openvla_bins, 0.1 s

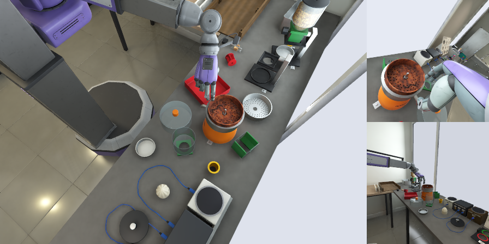R 104 -116 755, 12 53 84, -19 84 -50, 51, tips 15 15 122, 24 81 123, 6 80 123, -8 32 78, -19 32 71. Base. Camera 849, -2 -44 -90

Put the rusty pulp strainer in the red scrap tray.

134 128 129 128 128 128 90 128 129 128 128 125 128 128 125 128 128 128 128 128 128 128 128 128 128
